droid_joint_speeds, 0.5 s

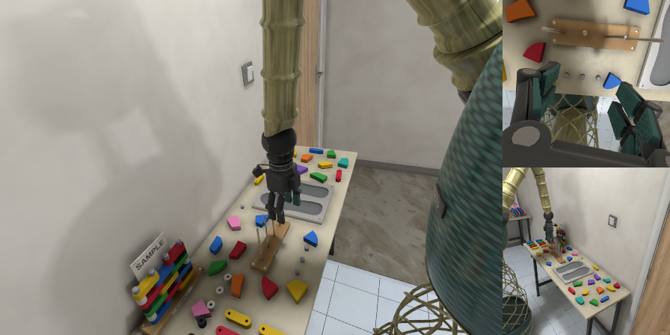R joints 141 -13 3 135 52 -10 -22, 506 -160 214, -1 -1 -100, -33 -94 1, 76. Torso joints 794. Base. Camera 353 395 730, 34 -78 -53, -94 -33 -12

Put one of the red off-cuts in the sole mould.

[-0.01, 0.08, 0.07, -0.01, -0.54, 0.08, 0.54, 0.32, 0.000, 0.000, 0.000, 0.000]
